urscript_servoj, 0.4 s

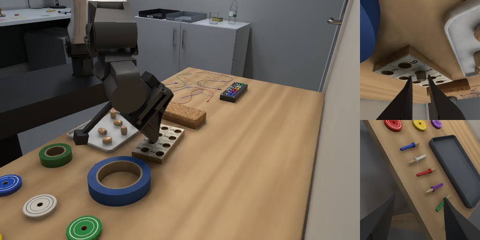R joints -54 13 139 32 39 52, 310 -379 76, 60 49 -63, 80 -43 43, 75. L joints 26 41 86 63 129 105, 449 194 32, 16 62 -77, -97 25 0, 25. Camera 819 -193 347, -53 71 -46, 79 62 4
servoj([-0.9369, 0.2337, 2.4205, 0.5517, 0.6794, 0.9050]) # right
rq_move(0) # right
servoj([0.4518, 0.7078, 1.4991, 1.1019, 2.2530, 1.8283]) # left
rq_move(170) # left

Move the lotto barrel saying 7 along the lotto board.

servoj([0.4518, 0.7121, 1.4991, 1.1018, 2.2531, 1.8283]) # left
rq_move(209) # left
